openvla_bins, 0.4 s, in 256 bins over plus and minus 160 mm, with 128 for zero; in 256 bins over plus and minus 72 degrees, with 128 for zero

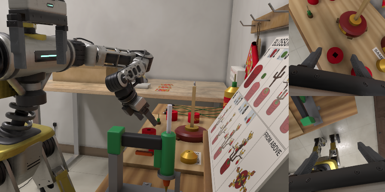R -207 -73 526, -2 98 20, -33 18 -93, 110. L 11 91 997, 52 67 53, 59 17 -79, 80. Base. Camera 392, 2 -98 -20

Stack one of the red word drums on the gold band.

128 128 128 128 128 128 255 134 163 140 128 128 128 176 128 128 128
